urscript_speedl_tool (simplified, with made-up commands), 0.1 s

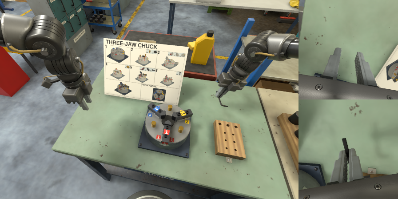R 350 558 472, -20 98 0, 98 20 -4, 6. L -252 474 353, 0 100 0, 7 0 100, 27. Base. Camera 646, 0 78 62, 100 0 0

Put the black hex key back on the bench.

right: speedl(in_tool([0.055, 0.213, 0.068, -0.38, 0.01, -0.08]), a=5)
right: rq_move(255)
left: speedl(in_tool([0.000, 0.000, 0.000, 0.00, 0.00, 0.00]), a=5)
left: rq_move(192)
set_base([0.000, 0.000, 0.00])
